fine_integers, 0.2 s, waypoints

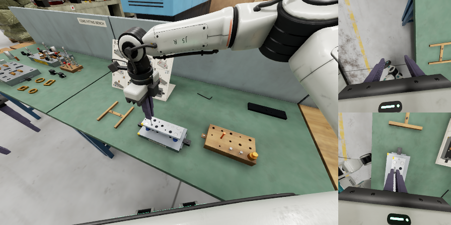R 451 35 142, 0 0 -100, 86 -51 0, 7. L 376 441 171, 0 0 -100, 87 -50 0, 72. Base. Head -7 49. Camera 148 -9 495, 65 -8 -75, -12 -99 0
45086,3453,14180,27270,15565,43,717,37636,44092,17107,27193,15719,45,7194,0,0,0,-1191,8513

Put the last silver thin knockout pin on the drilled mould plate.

45075,3353,13380,27269,15578,38,15,37655,44096,17096,27194,15717,45,7194,-23,7,-1,-1184,8511
